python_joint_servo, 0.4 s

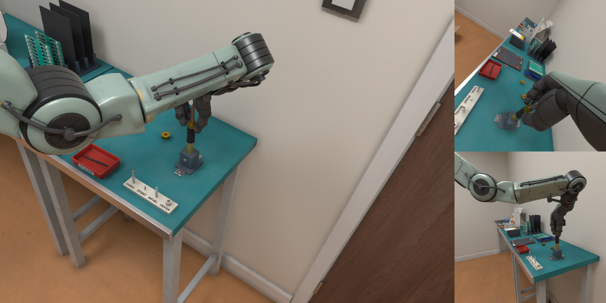R joints 40 41 57 37 -101 -92, 615 -300 149, 0 0 -100, 53 85 0, 19, tips 20 37 148, 31 75 150, 8 75 150, -13 49 79. Torso joints 717. Camera -31 -483 702, 72 10 -69, 25 -96 13
arm.servo_j([0.706, 0.716, 0.991, 0.652, -1.765, -1.604])
arm.gripper.move(0.019)
arm.move_thumb(0.020, 0.037, 0.148)
arm.move_index(0.031, 0.075, 0.150)
arm.move_middle(0.008, 0.075, 0.150)
arm.move_ring(-0.013, 0.049, 0.079)
torso.move(0.717)

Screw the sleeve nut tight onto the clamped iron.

arm.servo_j([0.678, 0.865, 0.706, 0.598, -1.834, -1.934])
arm.gripper.move(0.000)
arm.move_thumb(0.020, 0.041, 0.148)
arm.move_index(0.031, 0.069, 0.150)
arm.move_middle(0.008, 0.068, 0.150)
